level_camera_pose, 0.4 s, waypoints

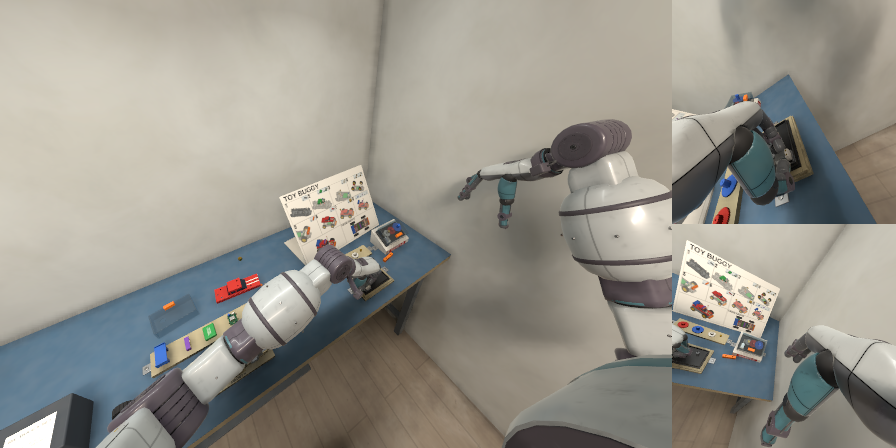R 423 376 528, 0 100 0, -33 0 94, 119, tips 21 -14 152, 30 130 154, 6 130 155. L 108 685 481, 6 99 9, -76 10 -64, 6, tips 24 -38 133, 27 -74 136, 9 -55 81. Base. Camera 708, 0 64 77, 100 0 0
R606594382500600500467500594119t500500500i500500500m500500500 L527671370506599509424510436006t500500500i500500500m500500500 B500500500

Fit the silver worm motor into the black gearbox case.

L527672370506599508424510435015t500507501i499493499m500500502
